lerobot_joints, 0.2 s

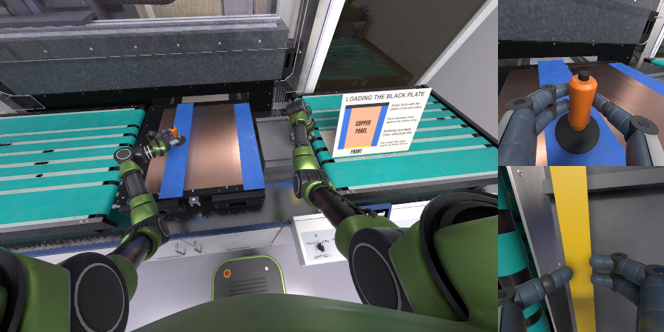R joints 6 40 65 -40 -97 -105, 694 -355 156, 0 0 -100, -1 100 0, 18, tips 0 -18 129, 12 18 130, -12 18 130. L joints 25 26 74 82 -90 16, 746 295 249, 90 -40 -17, -40 -92 0, 22, tips 0 20 145, 12 -19 146, -12 -19 146. Torso joints 593. Base. Camera 107 -7 842, 56 -6 -83, -11 -99 0
{"right_j1.pos": 6.0, "right_j2.pos": 40.4, "right_j3.pos": 64.6, "right_j4.pos": -40.0, "right_j5.pos": -97.0, "right_j6.pos": -104.7, "right_grip.pos": 15, "right_thumb_x.pos": 0.0, "right_thumb_y.pos": -17.8, "right_thumb_z.pos": 128.8, "right_index_x.pos": 11.5, "right_index_y.pos": 17.7, "right_index_z.pos": 130.1, "right_middle_x.pos": -11.5, "right_middle_y.pos": 17.7, "right_middle_z.pos": 130.1, "left_j1.pos": 24.9, "left_j2.pos": 25.5, "left_j3.pos": 74.4, "left_j4.pos": 82.4, "left_j5.pos": -90.4, "left_j6.pos": 16.1, "left_grip.pos": 17, "left_thumb_x.pos": 0.0, "left_thumb_y.pos": 20.0, "left_thumb_z.pos": 144.8, "left_index_x.pos": 11.5, "left_index_y.pos": -19.4, "left_index_z.pos": 145.9, "left_middle_x.pos": -11.5, "left_middle_y.pos": -18.8, "left_middle_z.pos": 145.9, "t1.pos": 592.9, "forward.pos": 0.0, "left.pos": 0.0, "turn_left.pos": 0.0}

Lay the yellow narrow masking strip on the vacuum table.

{"right_j1.pos": 4.5, "right_j2.pos": 40.8, "right_j3.pos": 67.8, "right_j4.pos": -40.6, "right_j5.pos": -100.5, "right_j6.pos": -106.1, "right_grip.pos": 3, "right_thumb_x.pos": 0.0, "right_thumb_y.pos": -14.8, "right_thumb_z.pos": 127.8, "right_index_x.pos": 11.5, "right_index_y.pos": 16.1, "right_index_z.pos": 129.6, "right_middle_x.pos": -11.5, "right_middle_y.pos": 16.1, "right_middle_z.pos": 129.6, "left_j1.pos": 25.0, "left_j2.pos": 25.5, "left_j3.pos": 74.4, "left_j4.pos": 82.4, "left_j5.pos": -90.4, "left_j6.pos": 16.1, "left_grip.pos": 6, "left_thumb_x.pos": 0.0, "left_thumb_y.pos": -8.8, "left_thumb_z.pos": 130.9, "left_index_x.pos": 11.5, "left_index_y.pos": 4.8, "left_index_z.pos": 135.8, "left_middle_x.pos": -11.5, "left_middle_y.pos": 5.4, "left_middle_z.pos": 135.8, "t1.pos": 593.0, "forward.pos": 0.0, "left.pos": -0.1, "turn_left.pos": 0.0}
